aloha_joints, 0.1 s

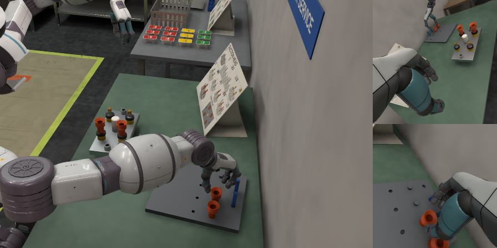R joints 128 31 -101 73 92 -47 9, 946 -77 102, 0 0 -100, 82 57 0, 52, tips 21 22 153, 34 94 155, 9 94 154. L joints 104 109 -53 110 126 -78 -39, 452 579 303, 0 0 -100, -71 71 0, 50, tips 21 -23 153, 30 -93 155, 6 -94 154. Torso joints 376. Base. Camera 888 -952 981, -6 81 -59, 99 12 6
[1.822, 1.907, -0.929, 1.920, 2.203, -1.368, -0.689, 0.42, 0.021, -0.023, 0.153, 0.030, -0.093, 0.155, 0.006, -0.094, 0.154, 2.226, 0.535, -1.766, 1.278, 1.600, -0.823, 0.160, 0.43, 0.021, 0.022, 0.153, 0.034, 0.094, 0.155, 0.009, 0.094, 0.154, 0.376, 0.000, 0.000, 0.000]

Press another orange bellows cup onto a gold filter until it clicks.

[1.822, 1.907, -0.929, 1.920, 2.203, -1.369, -0.689, 0.41, 0.021, -0.023, 0.153, 0.030, -0.093, 0.155, 0.006, -0.094, 0.154, 2.199, 0.537, -1.765, 1.277, 1.587, -0.803, 0.150, 0.43, 0.021, 0.022, 0.153, 0.034, 0.093, 0.155, 0.009, 0.094, 0.154, 0.376, 0.000, 0.000, 0.000]
